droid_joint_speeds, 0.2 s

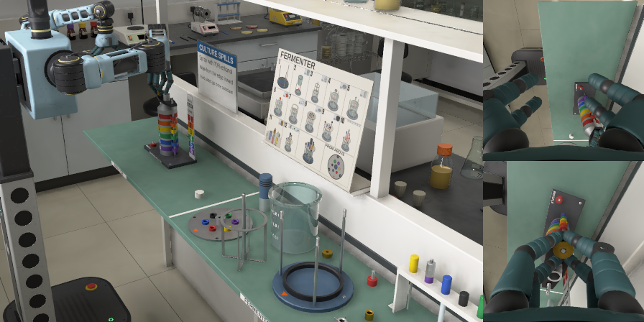R joints 92 -3 -88 65 -89 93 -129, 482 81 250, 0 -1 -100, 95 30 0, 0, tips 18 -7 132, 19 7 132, -19 7 132, -19 -8 131. L joints 105 82 -89 127 -78 102 45, 363 313 310, 0 0 -100, 100 -1 0, 60, tips 19 38 120, 19 -38 120, -19 -38 120, -19 38 120. Torso joints 757. Base. Camera -360 -1960 925, 46 79 -41, 86 -51 0

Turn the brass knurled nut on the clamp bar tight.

[0.02, 0.01, -0.02, 0.03, 0.00, -0.03, 2.16, 1.00, 0.001, 0.078, -0.047, 0.000, -0.113, -0.077, 0.000, -0.114, -0.076, 0.000, 0.097, -0.070, 0.00, 0.00, 0.00, 0.00, 0.00, 0.00, 0.00, 0.46, 0.000, 0.000, 0.000, 0.000, 0.000, 0.000, 0.000, 0.000, 0.000, 0.000, 0.000, 0.000, 0.000, 0.000, 0.000, 0.00]
